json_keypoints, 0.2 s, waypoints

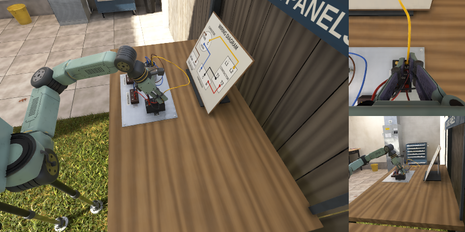R 717 172 935, 45 -10 -89, -22 -98 0, 10. Base. Camera 541 -372 1522, 25 57 -79, 91 -41 -1
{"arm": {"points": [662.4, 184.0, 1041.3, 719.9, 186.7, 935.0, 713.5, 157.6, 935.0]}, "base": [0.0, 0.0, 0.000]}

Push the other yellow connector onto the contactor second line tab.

{"arm": {"points": [677.7, 181.4, 1043.0, 722.0, 182.0, 931.0, 717.7, 162.5, 931.0]}, "base": [0.0, 0.1, 0.000]}
